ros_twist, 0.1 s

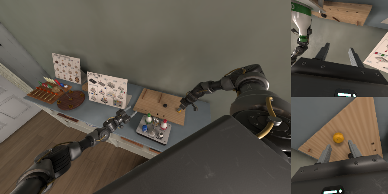R 426 -543 70, 21 9 -97, -35 93 1, 54. L 555 -137 144, 35 -92 -14, 93 36 0, 62. Base. Camera 119 -35 814, 58 -29 -76, -45 -89 0

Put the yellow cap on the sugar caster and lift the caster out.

right_twist: {linear: {x: 0.000, y: 0.003, z: -0.016}, angular: {x: 0.00, y: 0.00, z: 0.00}}
right_gripper: {position: 0.054}
left_twist: {linear: {x: 0.000, y: 0.000, z: 0.000}, angular: {x: 0.00, y: 0.00, z: 0.00}}
left_gripper: {position: 0.062}
cmd_vel: {linear: {x: 0.000, y: 0.000}, angular: {z: 0.00}}
